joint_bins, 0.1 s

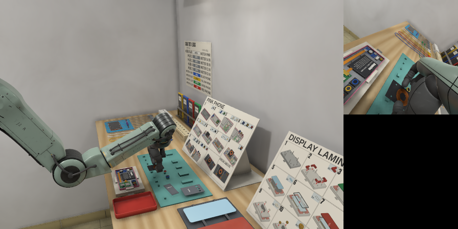R joints -24 23 87 38 -101 -74, 512 335 47, 3 3 -100, -32 95 2, 22, tips 22 28 129, 22 85 130, 8 53 78, -13 51 69. Torso joints 635. Camera 619 -724 603, -3 96 -29, 100 1 -5

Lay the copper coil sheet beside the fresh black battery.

124 117 144 127 126 133 15 128 128 128 128 128 128 128 128 128 128 128 128 128
